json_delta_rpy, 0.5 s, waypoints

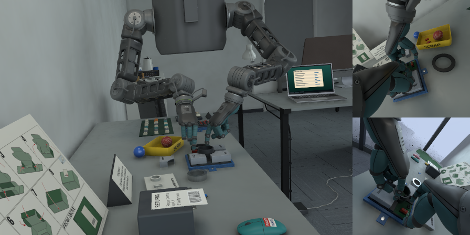R 529 -72 56, 0 -1 -100, 100 0 0, 28, tips 15 16 125, 15 76 126, 6 43 74, -10 41 66. L 534 40 57, -5 19 -98, -24 95 19, 0, tips 32 -78 95, 29 -110 121, 5 -40 64, -10 -38 59. Base. Camera 1637 -175 391, -98 5 -21, 6 99 -8

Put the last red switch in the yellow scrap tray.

{"right": {"position": {"x": -1.4, "y": -0.3, "z": -15.5}, "grip": 0.16, "thumb": {"thumb_x": 0.1, "thumb_y": 8.5, "thumb_z": 0.0}, "index": {"index_x": 0.2, "index_y": -12.1, "index_z": 0.1}, "middle": {"middle_x": 0.0, "middle_y": 0.6, "middle_z": -0.4}, "ring": {"ring_x": -0.1, "ring_y": -0.1, "ring_z": -0.7}}, "left": {"position": {"x": -4.2, "y": 4.0, "z": -12.3}, "rotation": {"roll": 2.9, "pitch": 0.5, "yaw": 0.2}, "thumb": {"thumb_x": -0.1, "thumb_y": 0.0, "thumb_z": 0.0}, "index": {"index_x": -1.5, "index_y": 0.3, "index_z": 0.1}, "middle": {"middle_x": 0.0, "middle_y": 0.0, "middle_z": -0.1}, "ring": {"ring_x": 0.1, "ring_y": 0.1, "ring_z": 0.1}}}
